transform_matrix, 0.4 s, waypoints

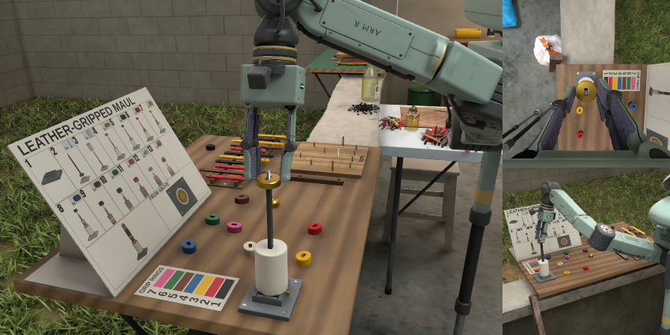R 711 358 233, 9 26 -96, 94 -33 -1, 36. Base. Camera 735 983 492, 0 -92 -38, -100 1 -4
matrix: 0.322 0.943 0.088 0.711 0.905 -0.333 0.264 0.358 0.278 -0.005 -0.961 0.233; gripper: 0.036
base: 0.000 0.000 0.000

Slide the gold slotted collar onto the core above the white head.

matrix: 0.321 0.943 0.088 0.711 0.905 -0.333 0.263 0.358 0.278 -0.005 -0.961 0.181; gripper: 0.031
